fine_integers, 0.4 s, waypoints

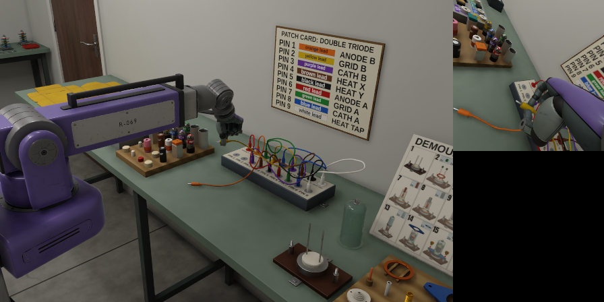R 646 -45 152, 1 -6 -100, 90 43 -2, 0, tips 18 37 104, 19 59 103, 7 32 70, -8 28 64, -17 31 57. Base. Camera -299 -803 708, 70 56 -43, 63 -78 1
64630,-4543,15165,16610,26172,-761,0,1805,3717,10367,1907,5882,10340,662,3228,7013,-762,2835,6412,-1696,3095,5672,0,0,0

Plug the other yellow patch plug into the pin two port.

70214,914,13056,22077,24387,2306,0,1875,4210,10128,1995,5441,10116,659,3203,7046,-785,2850,6338,-1644,3101,5750,0,3,0
